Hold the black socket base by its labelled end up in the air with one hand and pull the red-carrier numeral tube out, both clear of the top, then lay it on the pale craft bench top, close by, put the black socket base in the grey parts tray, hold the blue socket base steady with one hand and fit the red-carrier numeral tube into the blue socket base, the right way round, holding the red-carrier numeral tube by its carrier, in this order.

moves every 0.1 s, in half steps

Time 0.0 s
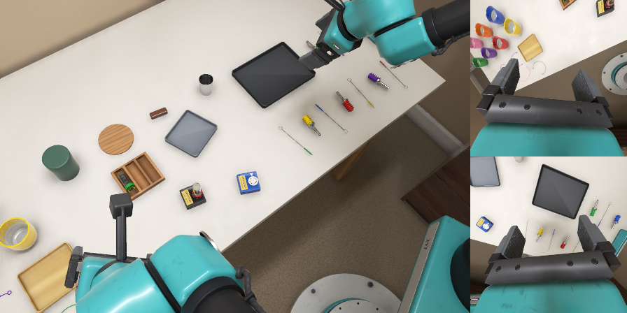C563 R552658399461587531541486590094 L461645278467584542593538498094

L500500500500500500470
R500500500494514504500 L504512510500506496500
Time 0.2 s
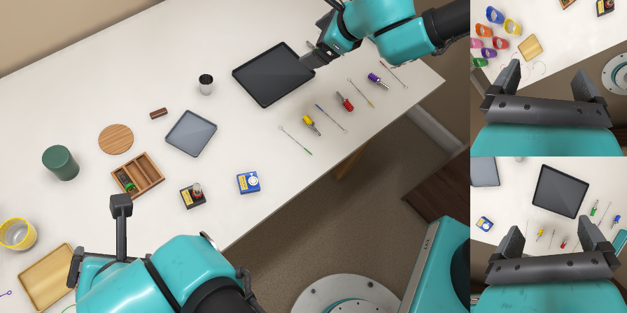C563 R552658399461587531542487590094 L461646278467585542593537498085

R500500500484534512500 L510532526498514490500
R500500500474556522500 L513550540496522484500
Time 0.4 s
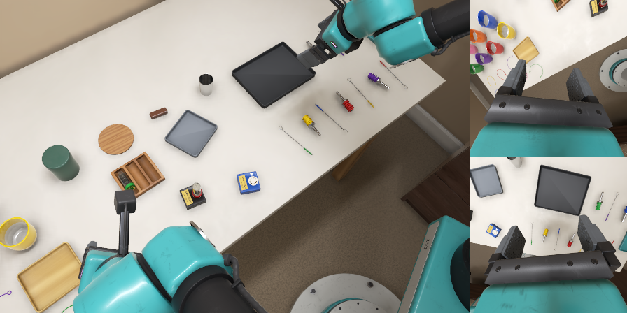C563 R552658399461587530556496582094 L462650281474586543594533491067

R500500500466576527500 L515556546496526480500
R500500500462586529500 L517556548500528480500
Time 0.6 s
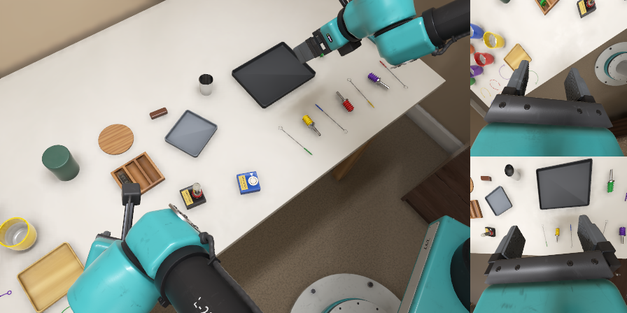C563 R552658399461587531578514561094 L464656287485588544595525481064

R500500500461588531500 L517554546502528480500
R500500500459588531500 L517554544502528480500
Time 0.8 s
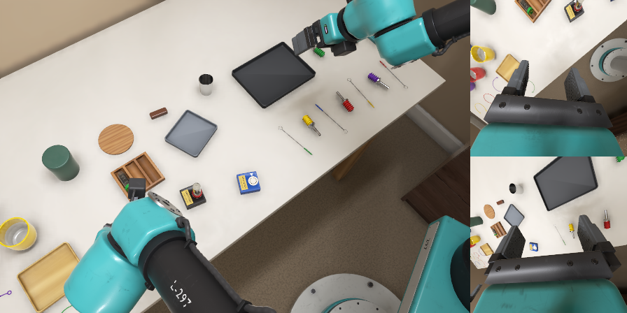C563 R552658399461587531591530529094 L466662292496589546594519471064

R500500500459588531500 L515552544504530480500
R500500500459588531500 L515550542506530480500
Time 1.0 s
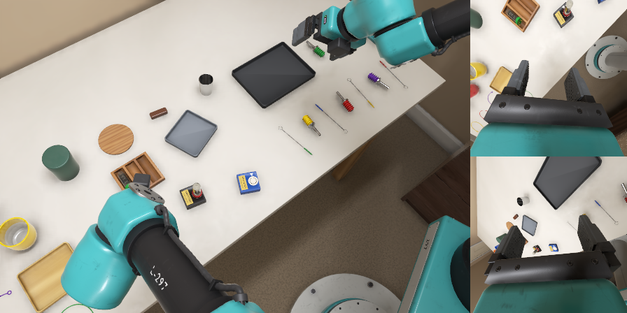C563 R552658399461587531590543492094 L468668297508588548591513461064

R500500500459588531500 L515548540508528480500
R500500502459590531500 L515550542508528480500
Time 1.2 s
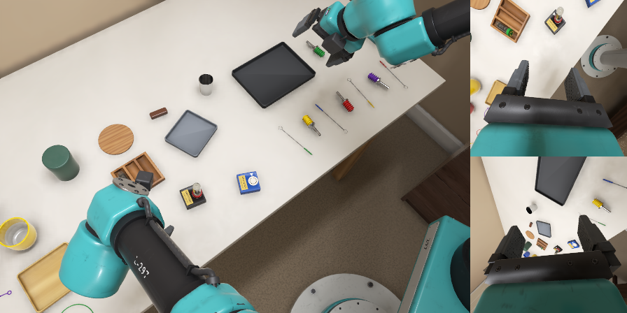C563 R552658399461587531576549457094 L469673301520585549587507451064

R500500500459588531500 L515550542508528480500
R500500500459588531500 L515548540510528480500
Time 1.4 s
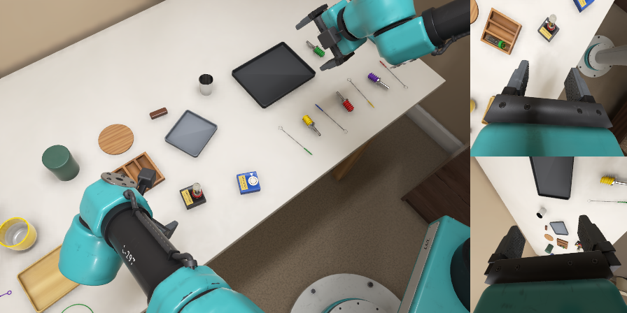C563 R552658399461587531551548428094 L471678306531582549582503442064

R500500500459588531500 L515546538510528480500
R500500500459588531500 L515546538510528482500
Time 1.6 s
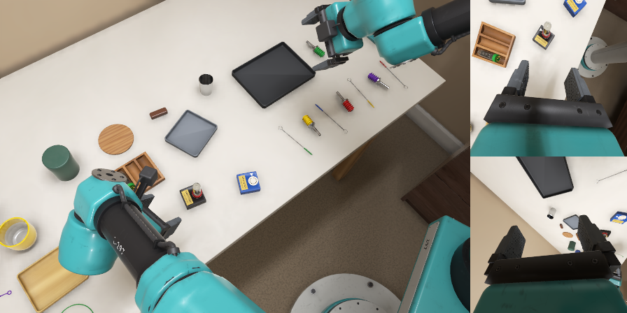C563 R552658399461587531518540410094 L473683310542577548575500434064

R500500500461588531500 L515546538512528482500
R500500500459590531500 L515548540512528480500
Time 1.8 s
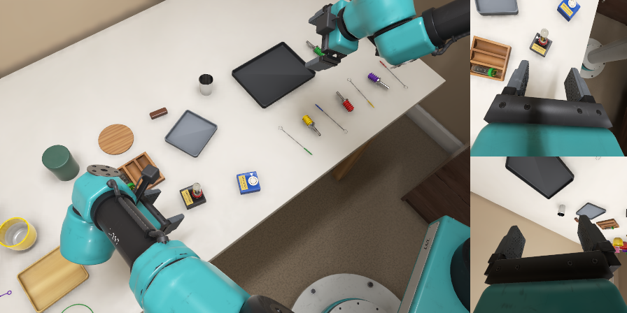C563 R552658399461587531482526405094 L474688314552572546567498426064

R500502500459588531500 L515548540512526482500
R500502500459588531500 L513546538512526482500
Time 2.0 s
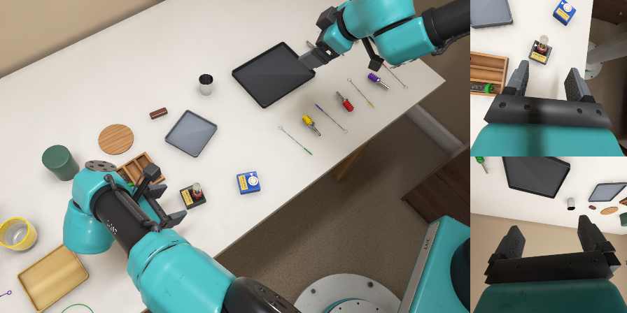C563 R552658399461587531450508414094 L476693319561566543559498420064

R500500500459588531500 L513544536514526482500
R500500500459588531500 L513544536514526484500
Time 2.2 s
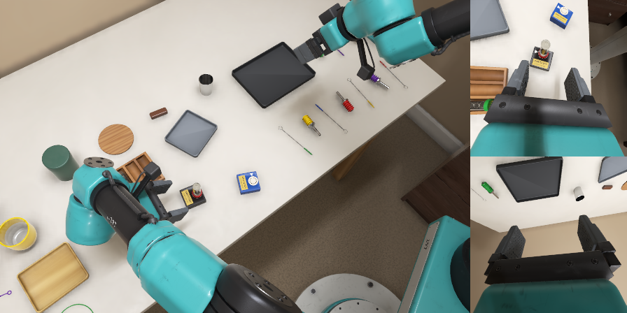C563 R552658399461587531424489436094 L477698323570559540551498414064

R500500500466576527500 L511536530510522486500
R500500500474560522500 L508528524508516490500
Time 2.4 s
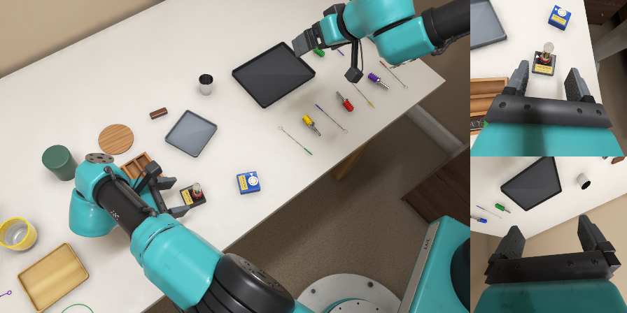C563 R552658399461587531412475461094 L478702326575555536544499410064

R500500500484538514500 L504516514506508494500
L502506504
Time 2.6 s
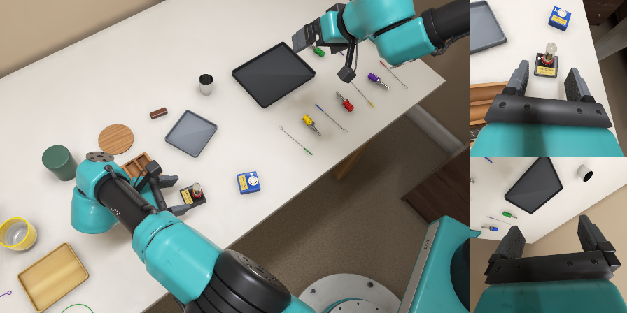C563 R552658399461587531409469473094 L479703327577553535542500409064

R500500500498502502500
hold
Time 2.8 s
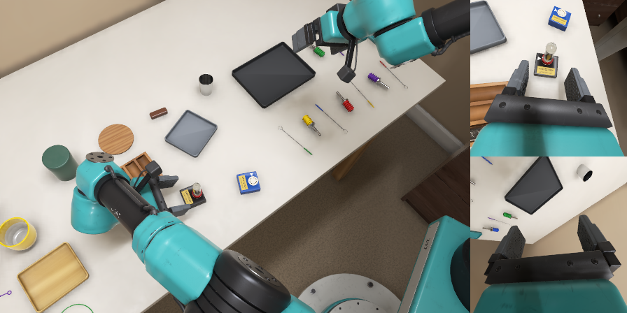C563 R552658399461587531409469473094 L479703327577553536542500409064

R500500500500500500460 L500500500
R492504492494504500460 L512510506
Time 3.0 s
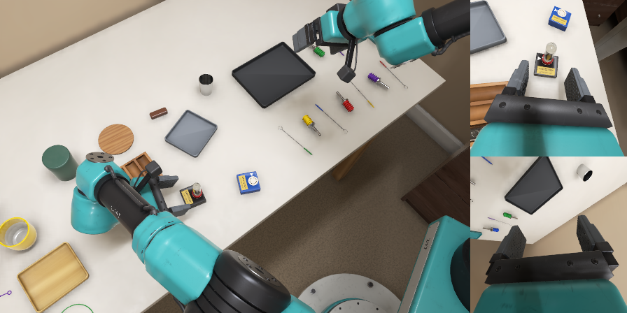C563 R552658399461587530409469474086 L479703327577553536542500409064

R478508482484510502461 L526524514
R468510475476514502500 L532530517
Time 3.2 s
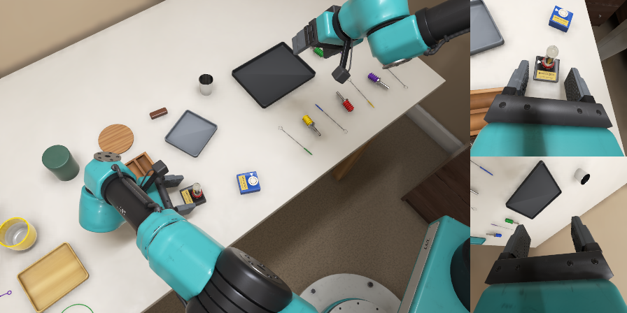C563 R549659397462589526408466480068 L482707329577553536542500409064

R464512471472516502500 L526526512
R461512467470518503500 L522520510
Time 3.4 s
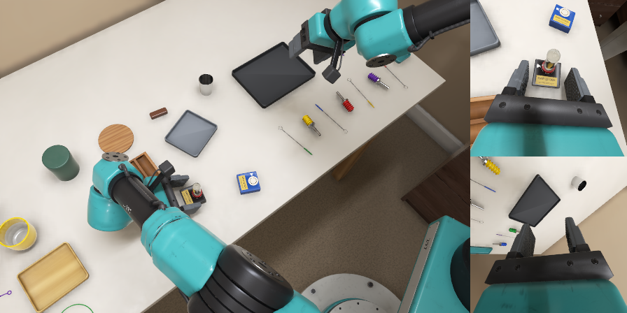C563 R545661393462591518407464490052 L485709330577553536542500409064

R461514465468518503500 L516518508
R461512465466516503500 L510512504
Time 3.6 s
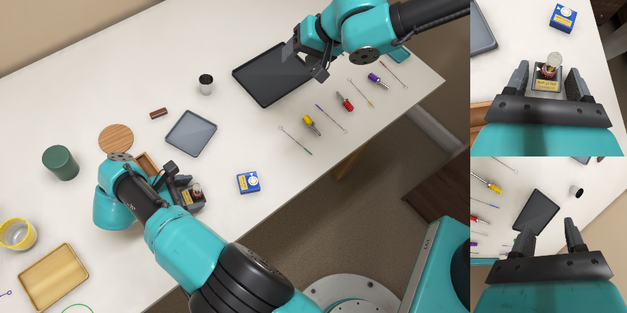C563 R541662390462592510408462501052 L487711331577553536542500409064

R461512465466514503500 L504506502500500500460
R463510467466514503500 L500500500500500500460
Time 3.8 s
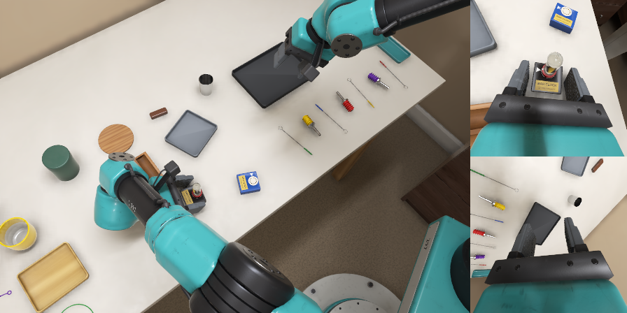C563 R536663386461592500408461510052 L487711331577553536542500409058

R463510467466512503500 L500500500500500500460
R463510467464510503500 L500500500500500500460
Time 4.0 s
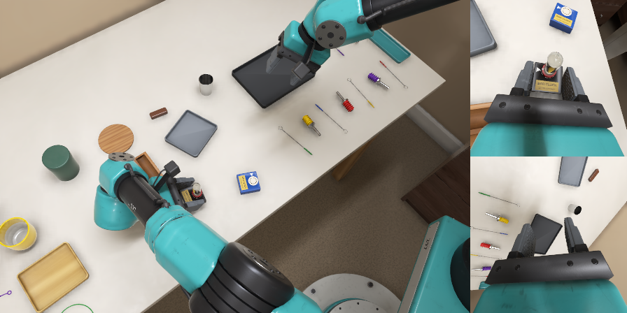C563 R533664383460591493409462517052 L487711331577553536542500409050

R465508469464510505500 L500500500500500500490
R464508471466510505500 L498500500500500500490
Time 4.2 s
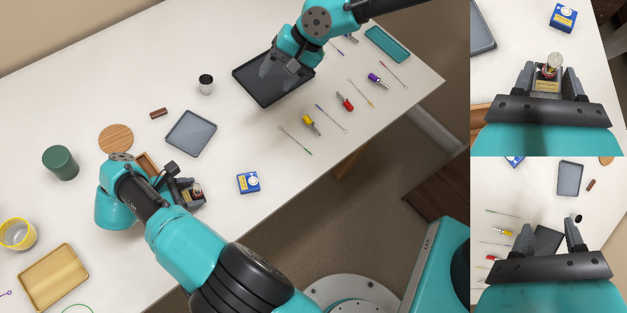C563 R528665379457588480411463528052 L487711331577553536542500409050

R464508471466510505500 L500500500500500500490
R466508471464510507500 L500480502500498500500
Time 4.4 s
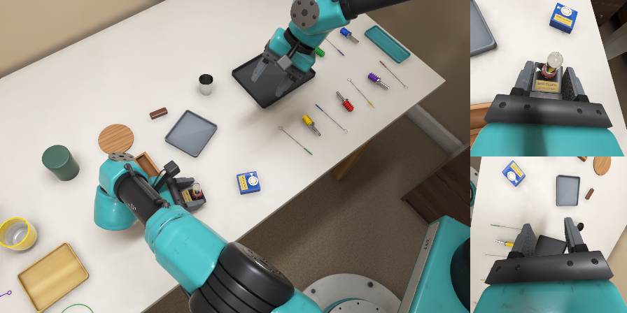C563 R524666376454584470413466536052 L487711331577553536542500409050

R466508473464508507500 L498452504500496500500
R466506473466508507500 L494430512500488502500
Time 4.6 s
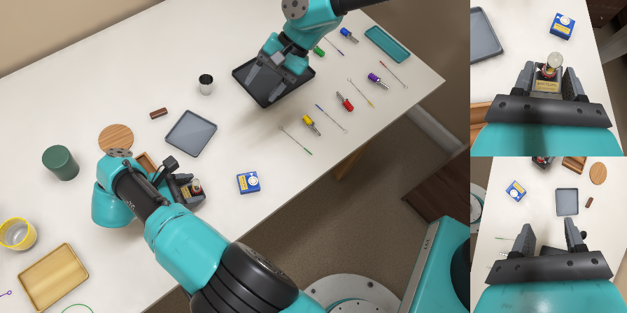C563 R520667372451578461415469543052 L486704332576553538544500410050

R466506473466508509500 L492420522500478500500
R468506473464508509500 L489412530500470500500
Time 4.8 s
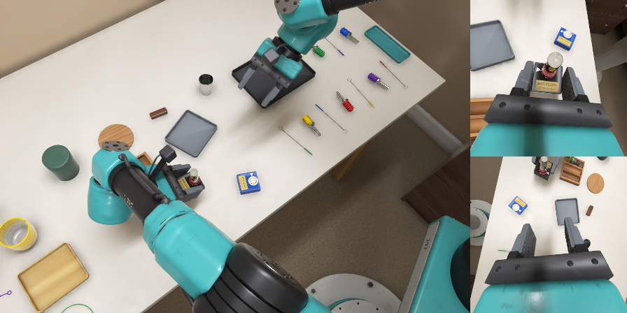C563 R517667369447570453418472550052 L485695335572553545553500415050

R468508475464508509500 L487412532500466500500
R468506473466508509500 L488422528500470500500
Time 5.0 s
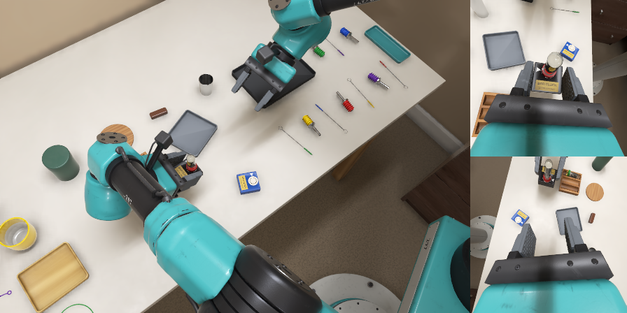C563 R513668366443562446421476556052 L484686338566553554563500422050

R468504473466506509500 L490442522500476500500
R468504475464506509500 L494466514500486500500
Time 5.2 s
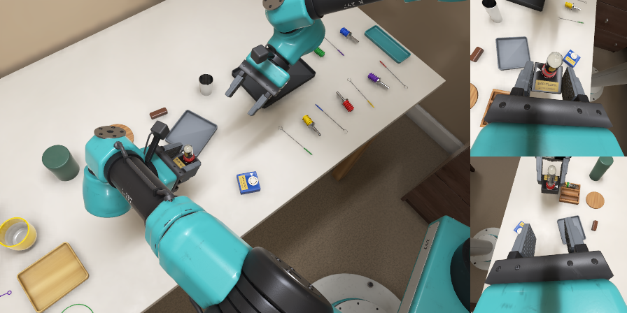C563 R510668363440552440423481561052 L483680340561553558569500428050

R466506477464508509500 L498486506500494500500
R466504477466508509500
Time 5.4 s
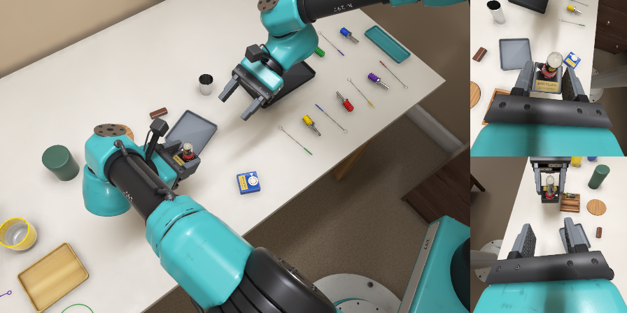C563 R506669361436542435425487565052 L483680341561553559570500429050

R468504475466508509500
R470504477468508509500
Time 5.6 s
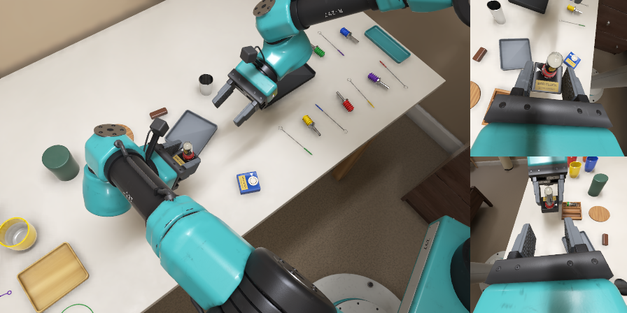C563 R502669358433531433428493569052 L483680341561553559570500429050

R468506477470506509500
R466510471476504508500
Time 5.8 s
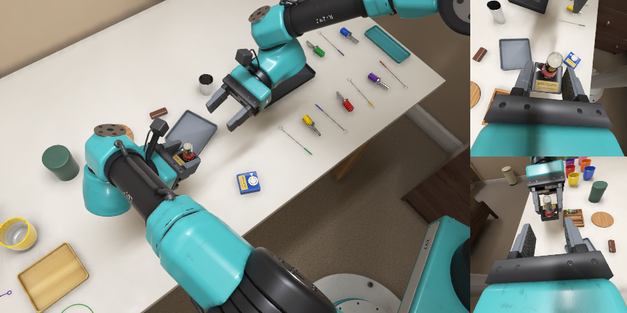C563 R499670356431522431429498571052 L483680341561553559570500428050

R463514465486504506500
R461514463
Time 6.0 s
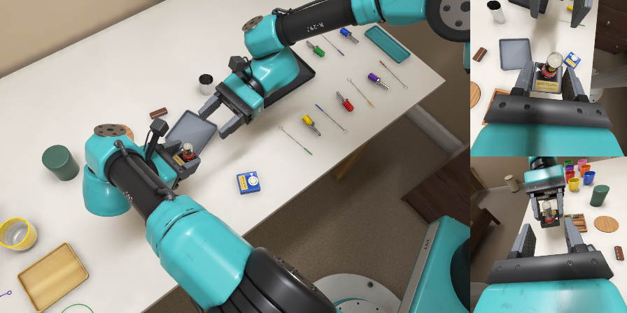C563 R494671351430518431430500572052 L483680341561553559570500428050

R467516467498500500500
R478510480
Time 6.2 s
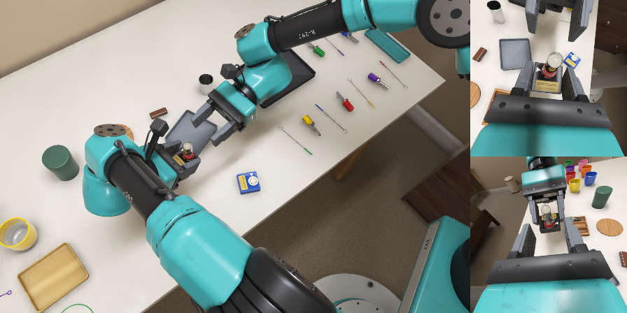C563 R491673348430518431430500571052 L483680341561553559570500428050

hold
hold
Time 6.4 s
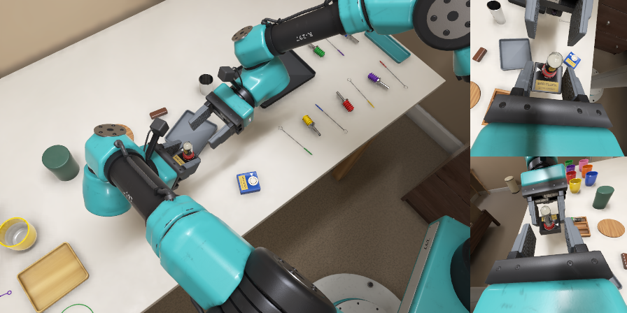C563 R490673348430518431430500571052 L483680341561553559570500428050

hold
hold
R492506492500500500474
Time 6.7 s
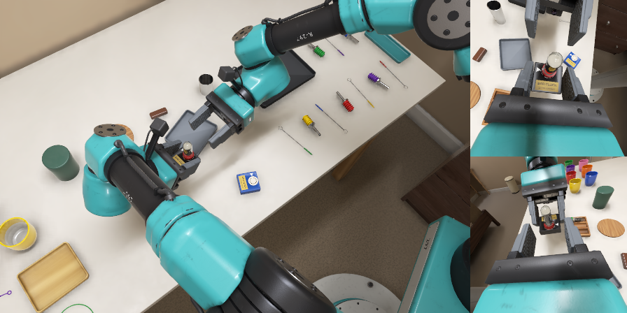C563 R491673348430518431430500572052 L483680341561553559570500428050

R486510482
R484512478502498498500
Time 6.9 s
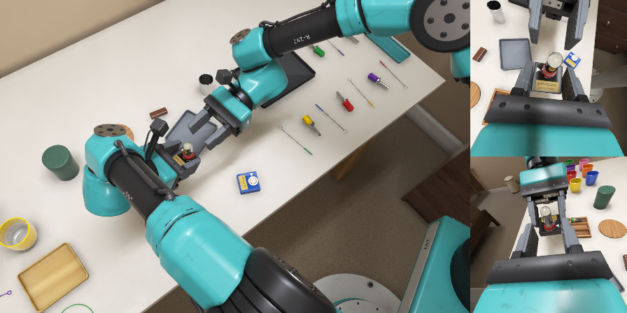C563 R489674346430518431430500571038 L483680340561553559570500428050

R484512480
R484510484
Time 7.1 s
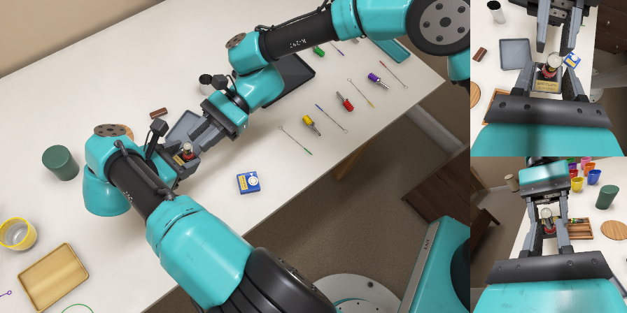C563 R487676344430519431429500571026 L483680341561553559570500428050

R486508486500500498500
R490504488
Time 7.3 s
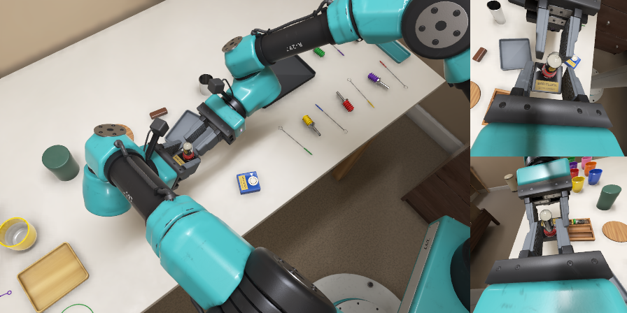C563 R486676342431519431429501571026 L483680341561553559570500428050

R492502490
R492502492
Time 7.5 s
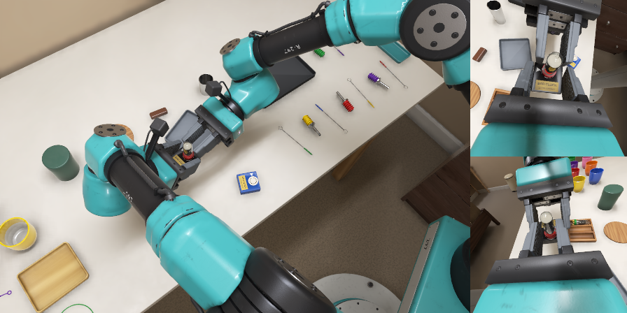C563 R485677341431520431429501571026 L483680341561553559570500428050

R492502492
R492500494
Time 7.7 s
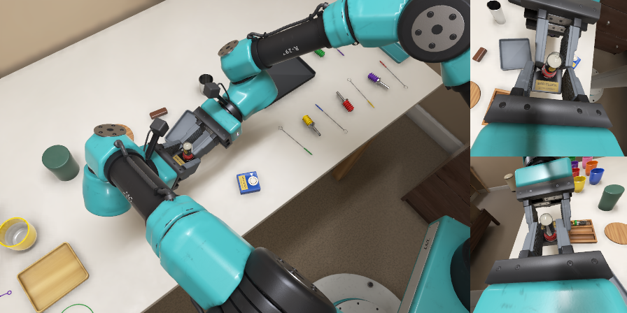C563 R484677340431520431429501571026 L483680341561553559570500428050

R492500494
hold
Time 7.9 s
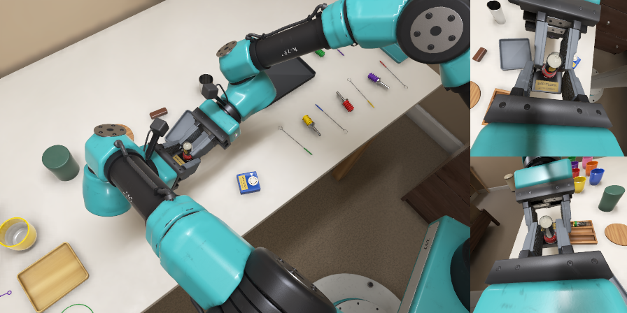C563 R483677340431520431429501571026 L483680341561553559570500428050

hold
R500500500500500500474
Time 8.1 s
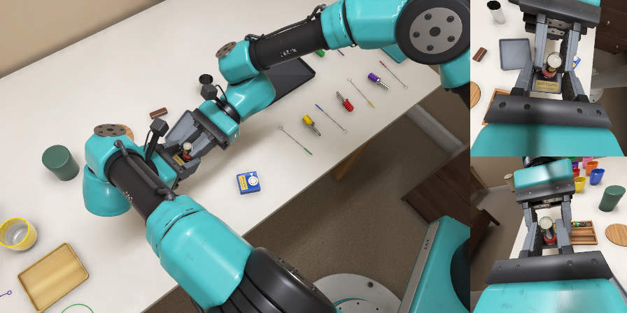C563 R483677339431520431429501571026 L483680341561553559570500428050

hold
hold
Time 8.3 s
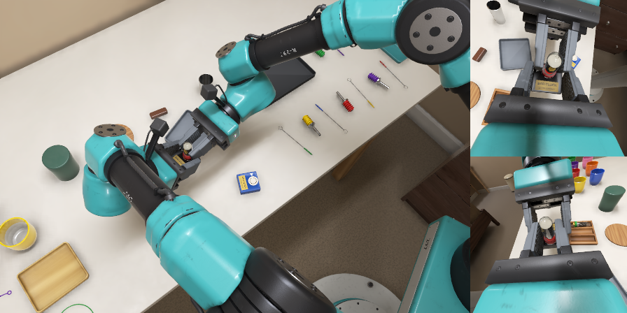C563 R483677339431520431429501571023 L483680340561553559570500428050

hold
hold
R500494500
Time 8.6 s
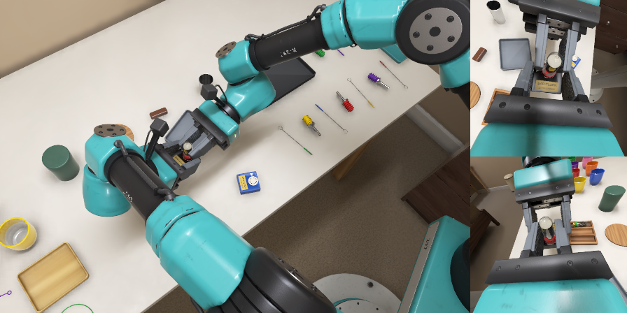C563 R483677339431520431429501571023 L483680340561553559570500428050

R500486500
R500482500
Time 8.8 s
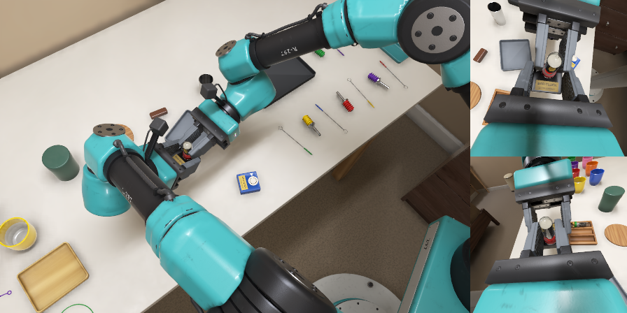C563 R483676339431520431429501571023 L483679340561553559570500428050

R500480500
R500478500
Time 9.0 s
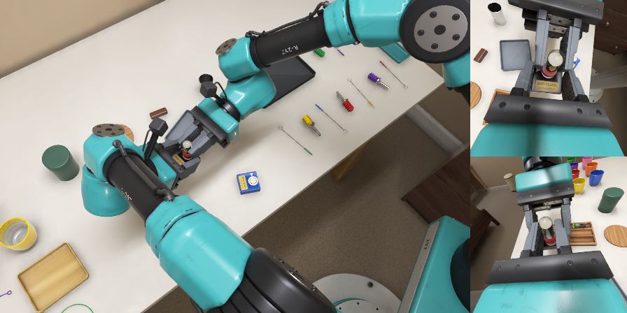C563 R483674339431520431429501571023 L483679340561553559570500428050

R500478500
L500500500
